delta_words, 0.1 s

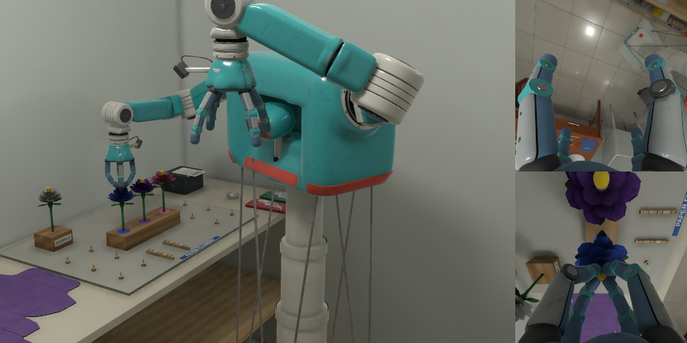R -409 585 1830, -1 100 0, 26 0 -97, 8, tips 0 -10 123, 11 0 122, 0 12 123, -11 0 122. L -44 252 1083, 0 100 0, -57 0 82, 126, tips 0 73 123, 73 0 123, 0 -73 123, -73 0 123. Base. Camera 1590, 0 29 96, 100 0 0

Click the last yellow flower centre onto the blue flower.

R down 5 close 8t500515491i480500488m500477485r520500487 L right 0 tipaway 0 B500500500
